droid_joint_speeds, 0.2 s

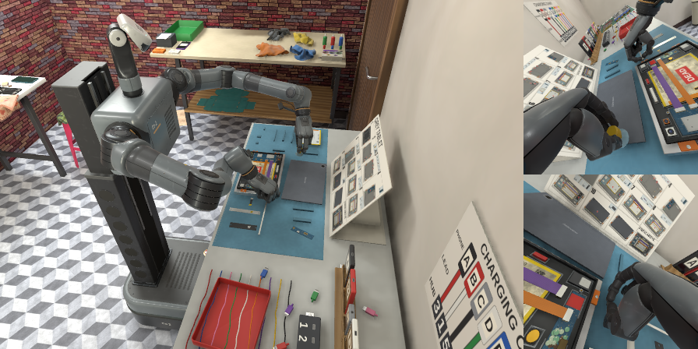R joints 80 41 -105 121 34 -80 125, 483 -7 16, 0 0 -100, 98 -20 0, 0, tips 17 38 108, 25 55 110, 6 45 63, -14 43 56. L joints 42 65 -39 91 104 -67 -48, 591 259 80, -3 -3 -100, -32 95 -2, 14, tips 17 -29 124, 25 -60 125, 6 -59 125, -14 -43 56. Torso joints 621. Base. Camera 603 -930 950, -11 75 -65, 99 14 -1

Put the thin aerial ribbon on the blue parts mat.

[-0.09, -0.05, -0.05, -0.11, -0.09, 0.06, 0.01, 1.00, 0.000, 0.000, 0.000, 0.000, 0.000, 0.000, 0.000, 0.000, 0.000, 0.000, 0.000, 0.000, 0.00, 0.01, 0.00, 0.02, -0.01, 0.01, 0.02, 1.00, 0.000, 0.000, 0.000, 0.000, 0.000, 0.000, 0.000, 0.000, 0.000, 0.000, 0.000, 0.000, 0.000, 0.000, 0.000, 0.00]
